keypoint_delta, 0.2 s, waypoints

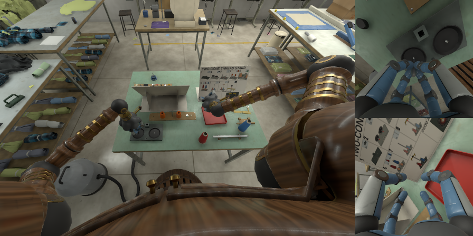R 247 733 617, 4 62 79, -29 76 -58, 60, tips 0 -40 178, 40 0 179, 0 39 179, -40 0 179. L -303 783 376, 0 100 0, 97 0 26, 8, tips 0 14 179, 14 0 179, -1 -14 179, -14 0 178. Base. Head -11 58. Camera 870, 0 85 52, 100 0 0

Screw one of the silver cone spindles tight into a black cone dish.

R500500500501497503499503497t500500500i499500500m500500500r500500500 L500506500493499498508499502t500488494i483502490m503518490r516498491 B500500500 E500500
